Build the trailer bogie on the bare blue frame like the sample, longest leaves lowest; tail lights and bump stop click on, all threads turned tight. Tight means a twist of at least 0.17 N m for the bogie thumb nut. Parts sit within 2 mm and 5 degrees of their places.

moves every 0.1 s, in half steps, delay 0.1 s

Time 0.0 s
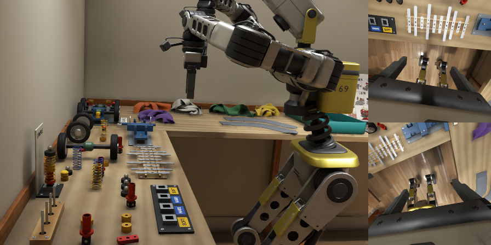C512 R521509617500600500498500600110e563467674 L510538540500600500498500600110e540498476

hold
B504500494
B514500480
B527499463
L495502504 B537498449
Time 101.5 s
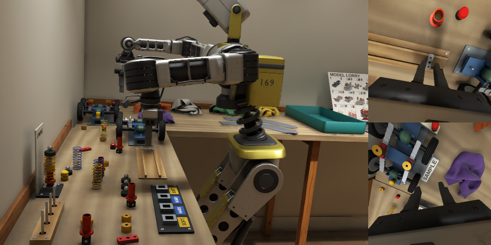C512 R440560690500600500563500577044e511505706 L478587569500600500485500599021e478522498

L500518500
L500522500
L500520500
L500512500
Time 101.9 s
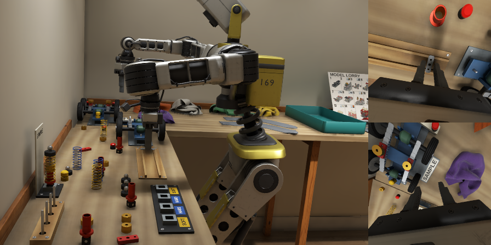C512 R440560690500600500563500578044e511505706 L478590569500600500485500599021e478523498

hold
hold
L500500500500500500479
hold
hold
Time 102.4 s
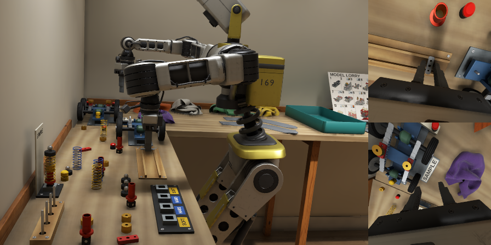C512 R440560690500600500563500578044e511505706 L478591569500600500485500599016e478524498

hold
L501496502500498500500
L499478508500494500500
L499460520501488502500
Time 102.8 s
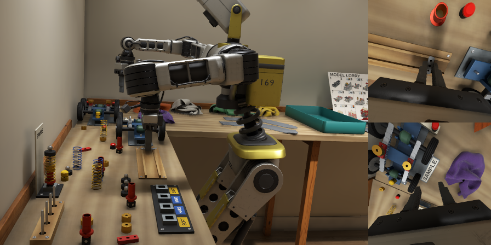C512 R440560690500600500563500578044e511505706 L478590570500600500483500598013e478523499

L498454547500468500500
L496458569500446500500
L496462578500434500500
L496464572500432500500
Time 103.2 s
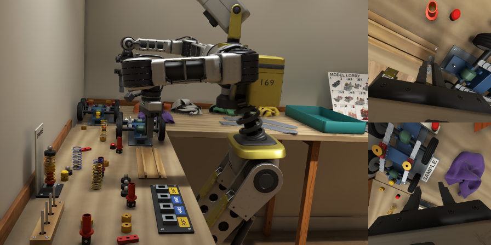C512 R440560690500600500563500577044e511505706 L478580583500600500450500586013e474521511

L496468569500430500500
L496472566501430502500
L496474566501430502500
L496474566500430500500
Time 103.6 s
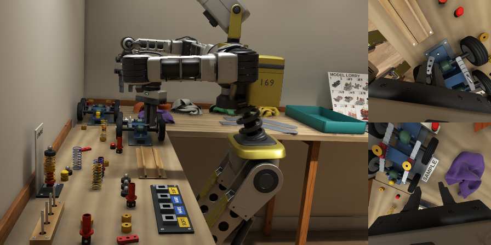C512 R440560690500600500563500577044e511505706 L477574597500600500413500549013e472519526

L496474569500430500500
L496474572501430502500
L497476574501436502500
L497482571501446502500
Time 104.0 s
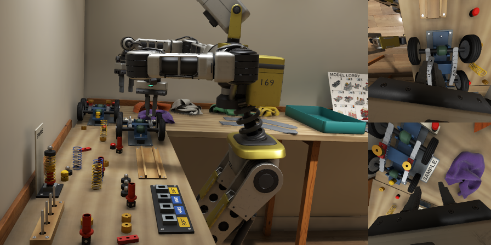C512 R440560690500600500563500577044e511505706 L476569611500600500400500506013e473517537

L498502547501466502500
L497520518501486502500
L498520504
hold
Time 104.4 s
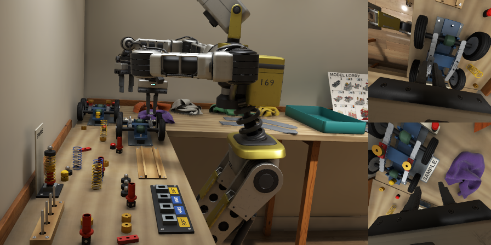C512 R440560690500600500563500578044e511505706 L476570619499600500401500484013e475517547

L500502500
hold
hold
L500506497499500498500
L500512497
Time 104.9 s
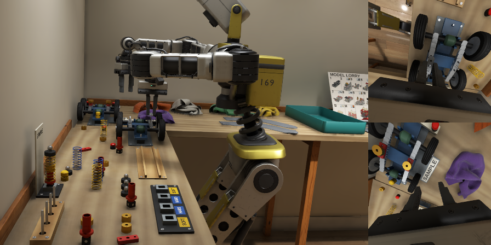C512 R440560690500600500563500578044e511505706 L476571619500600500401500485013e475517547

L499518498
L499522498
L500524500
L500524500
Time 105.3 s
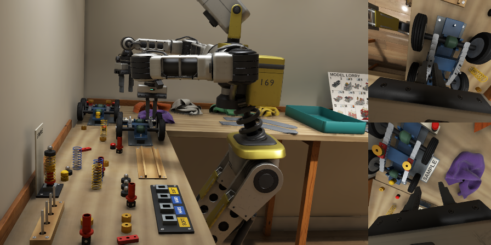C512 R440560690500600500563500577044e511505706 L476576619500600500401500484013e475520547

L500516500
hold
hold
L500502500500500500510
L500502500500500500508
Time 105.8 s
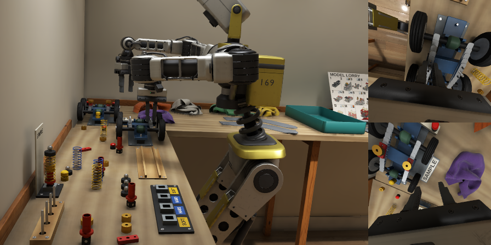C512 R440560690500600500563500577044e511505706 L476577619500600500401500484013e475521547

hold
hold
L500488500
L499468498
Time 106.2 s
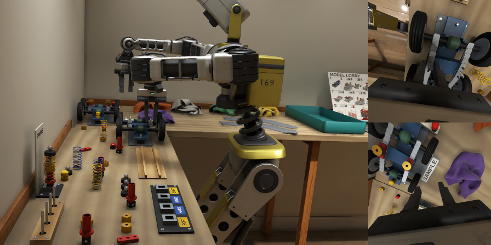C512 R440560690500600500563500577044e511505706 L476578619500600500401500484021e475521547

L487458485500506500500
L466464461500514500500
L445476439500522500500
L432486424500532497500
